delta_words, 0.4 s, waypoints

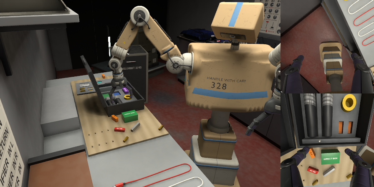R -116 565 1067, 8 99 9, 94 -10 34, 99, tips 0 -58 146, 0 57 146. L 469 458 585, 0 100 0, -99 0 14, 126, tips 0 75 146, 0 -74 147. Base. Camera 686, 0 45 90, 100 1 0

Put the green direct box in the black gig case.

R right 43 down 16 near 52 tipnear 5 ccw 2 tipleft 4 open 1t500500500i500500500 L right 0 tipaway 0 B501500501
